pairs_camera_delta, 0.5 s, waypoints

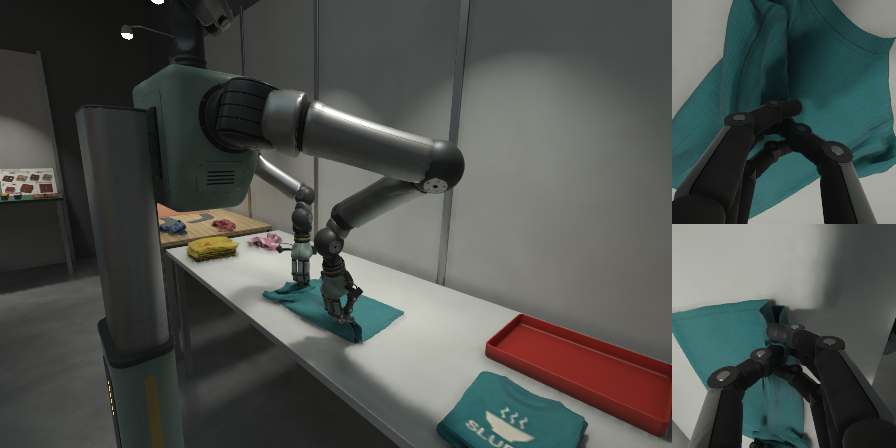R 22 259 903, 17 91 37, -72 38 -58, 0, tips 0 -9 143, 23 -7 141, 0 7 149, -23 -9 142. L -125 207 1194, -2 99 17, 10 -17 98, 0, tips 0 3 144, 23 8 141, 0 -13 150, -23 8 141. Base. Camera 533, 1 -98 -22

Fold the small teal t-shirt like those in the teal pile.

R: position x=+23 y=+13 z=+23 rotation rx=+6.1 ry=+1.4 rz=-6.2 thumb thumb_x=+0 thumb_y=+18 thumb_z=-10 index index_x=+0 index_y=+0 index_z=+0 middle middle_x=+0 middle_y=-18 middle_z=-8 ring ring_x=+0 ring_y=-1 ring_z=-2 | L: position x=-1 y=+11 z=+12 rotation rx=+3.3 ry=-5.0 rz=-1.2 thumb thumb_x=+0 thumb_y=-19 thumb_z=-12 index index_x=+0 index_y=+1 index_z=-1 middle middle_x=+0 middle_y=+23 middle_z=-10 ring ring_x=+0 ring_y=+0 ring_z=+0 | base forward=+0 left=+0 turn_left=+0.0
